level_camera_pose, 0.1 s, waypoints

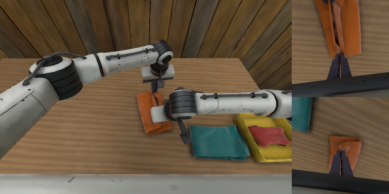R 74 504 242, -6 95 31, -99 0 -17, 4. L 43 505 403, -4 98 17, -99 -1 -17, 5. Base. Head 0 55. Camera 1350, 0 81 58, 100 0 0
R518626311494595531401500483004 L511626351496598517401499483005 B500500500 E500500

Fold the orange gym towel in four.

R524632312495596528401500483002 L515632352498599513401500483003 B499500500 E500503
